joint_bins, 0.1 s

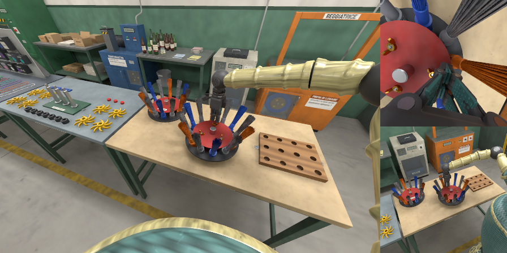R joints 112 17 64 90 112 72 -11, 774 62 129, 0 0 -100, 97 -25 0, 0. Torso joints 621. Base. Camera 131 24 627, 72 21 -67, 28 -96 0

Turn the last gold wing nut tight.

131 134 127 137 127 127 130 0 128 128 128 128
